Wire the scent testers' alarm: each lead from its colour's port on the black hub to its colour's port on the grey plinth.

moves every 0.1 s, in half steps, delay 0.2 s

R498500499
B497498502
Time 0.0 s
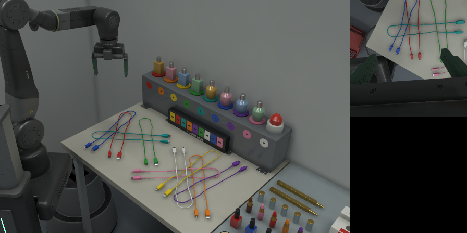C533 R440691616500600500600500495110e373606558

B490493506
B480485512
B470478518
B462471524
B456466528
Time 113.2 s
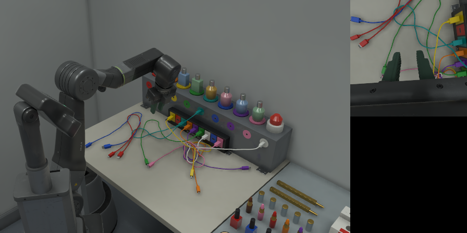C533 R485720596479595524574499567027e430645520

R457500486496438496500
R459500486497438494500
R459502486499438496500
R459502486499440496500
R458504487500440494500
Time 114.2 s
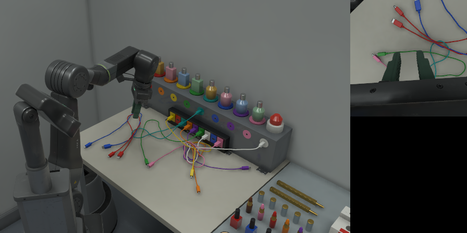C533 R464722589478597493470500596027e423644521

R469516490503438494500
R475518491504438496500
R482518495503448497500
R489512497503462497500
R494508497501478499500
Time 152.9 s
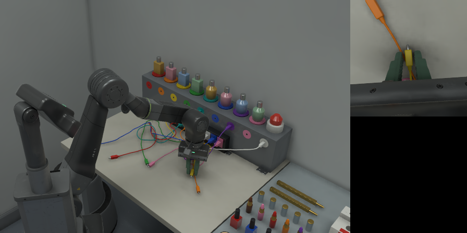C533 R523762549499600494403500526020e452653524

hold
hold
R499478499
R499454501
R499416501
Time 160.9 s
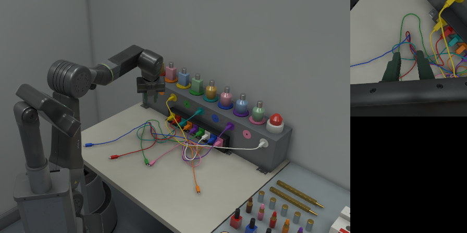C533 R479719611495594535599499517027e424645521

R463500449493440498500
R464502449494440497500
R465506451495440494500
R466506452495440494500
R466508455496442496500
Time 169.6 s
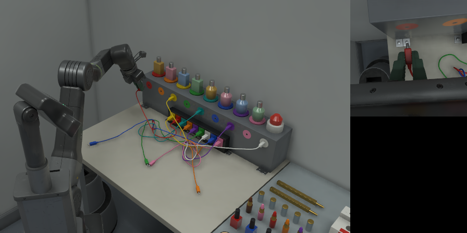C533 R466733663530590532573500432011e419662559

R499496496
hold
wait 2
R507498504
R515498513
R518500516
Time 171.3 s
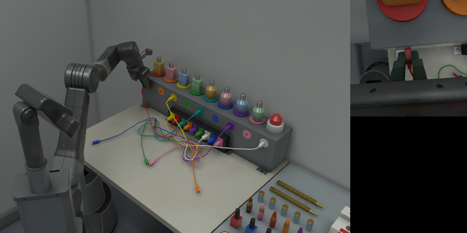C533 R473733669529591530573499431011e423669566

R499498499
R497498497
hold
hold
R499498499500500500516
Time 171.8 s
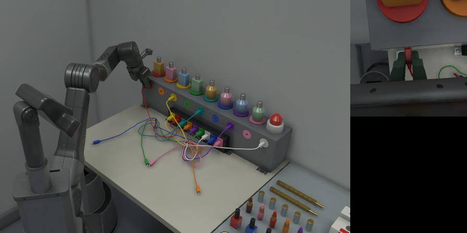C533 R473733669530590531573499431011e423668566

hold
hold
hold
hold
hold
R496488490
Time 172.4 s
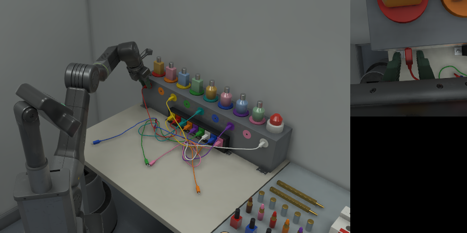C533 R473734670530590531573499431027e423668566

R492474480
R489460450501512501500
R489456415498532504500
R492460392497550506500
R495472389496560507500
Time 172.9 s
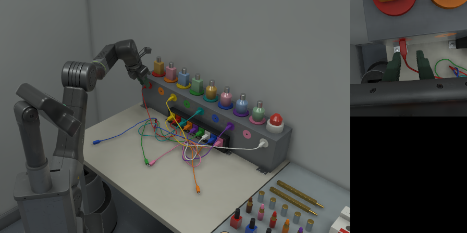C533 R471728662531590529568500427027e422664561

R499482391496564507500
R501488392496564507500
R502492394497566508500
R502496397497566508500
R505498400500566508500
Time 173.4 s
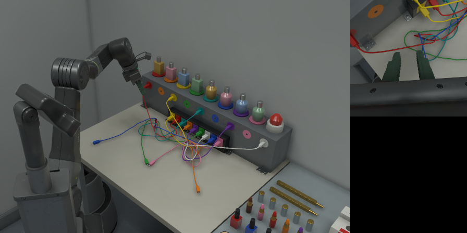C533 R471722634536593508520501402027e418653546

R506500401500564508500
R505500403501564510500
R505502405503564509500
R504504408504564507500
R504506411504564507500
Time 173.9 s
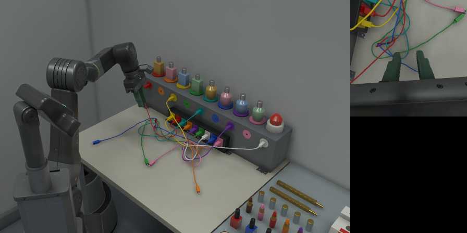C533 R473722608527596490462501408027e419648534

R506508415504564507500
R505508421505564506500
R502512427504564504500
R504514434506564503500
R503514451506556503500
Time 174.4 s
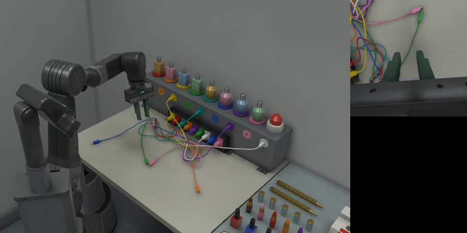C533 R474725586512598483417501445027e419644522

R501512472504540502500
R499508490503522500500
hold
R499500499
R499498499500500500500
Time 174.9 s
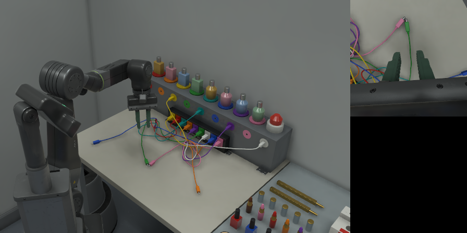C533 R475728577504599484402500480027e420643516

hold
R499504499496500498493
R499512499489498497500
R500534494479496495500
R500564489469494493500
R502588482469494493500
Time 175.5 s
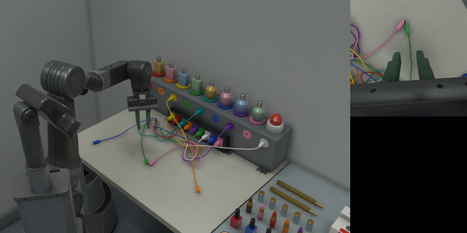C533 R475730577505597478402501479027e420643518

R505600476480496497500
R507594472492500497500
R505576473
R502556476
R502540482
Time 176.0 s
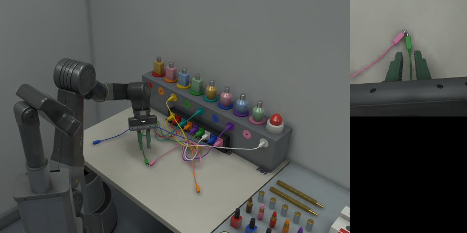C533 R476753572510591460403500476020e425648532

R502528487
R502518490
R500510492
hold
hold
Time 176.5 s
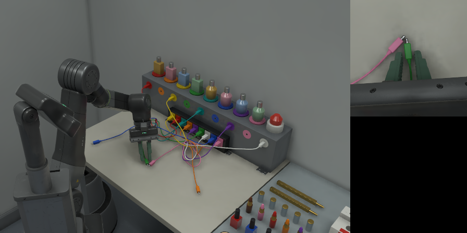C533 R477762568510591461403500476020e428650535

R497498500500500500480
hold
hold
hold
hold
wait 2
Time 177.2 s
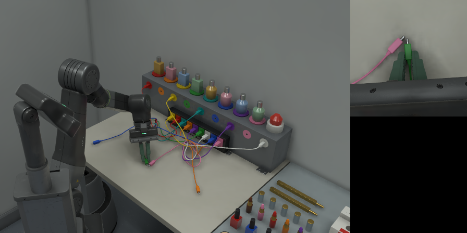C533 R477762568510591461403500476011e428650535

hold
R498480504
R498456510
R501422521
R503396533500496500500
R511388544500482500500
R517398550497466500500
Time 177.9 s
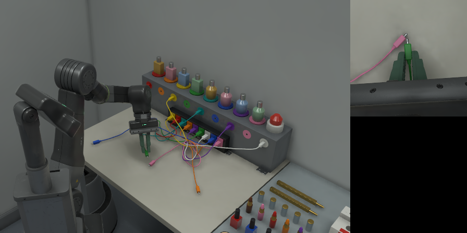C533 R478751571510592461403501476011e426648532

R521420552497450500500
R522440550499442499500
R524456543499438499500
R524466540500438500500
R524474540501438499500
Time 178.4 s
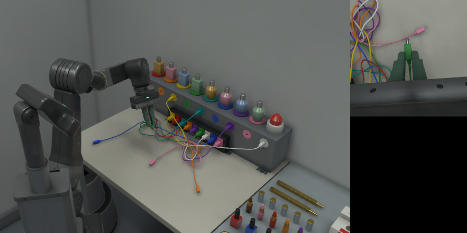C533 R483729585525591467420500440011e423647530

R524480538500438497500
R523486536499438499500
R524488535500438500500
R526492536501438499500
R524496535501438499500
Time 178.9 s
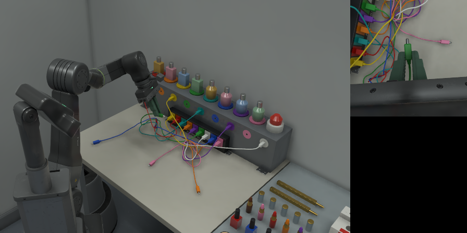C533 R489723595539591485465500406011e421646528

R524498535500438497500
R527500535501438499500
R527504535500438500500
R527508538500438500500
R528512539501438499500
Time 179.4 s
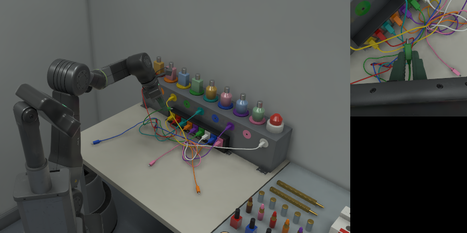C533 R497723605542590509521500402011e423646526

R530516538501438499500
R534524539500446497500
R535532541500458497500
R526532533500476500500
R516524520
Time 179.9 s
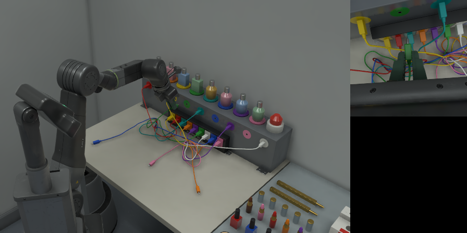C533 R505728616532590529568500426011e429648530

R505512509
R501502501501500499500
hold
hold
R499498499
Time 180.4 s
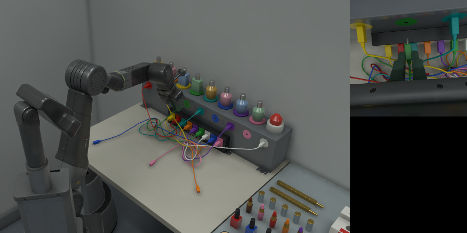C533 R509733620530590532573500431011e433651536

R501498501
R504498504499500501500
R507498507
R507500507
R505498506
R507498504
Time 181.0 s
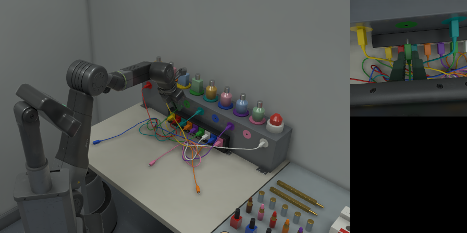C533 R510733621530590531573500431011e434652537

R508498506
R507498507
R505498506
R505498506
R507498507
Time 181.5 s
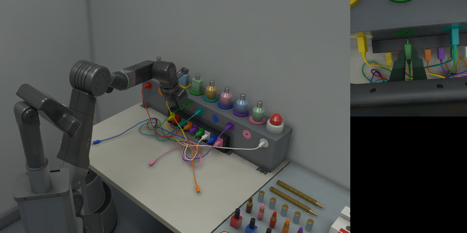C533 R512733624530590531573500431011e436653539

R507498507
R505498506
hold
hold
R510496510
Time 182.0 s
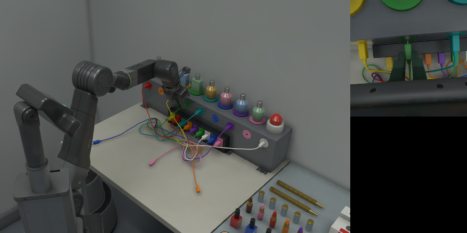C533 R514733626529590531573500431011e437655541

R516496518
R515496516
hold
R504498504
R499498499
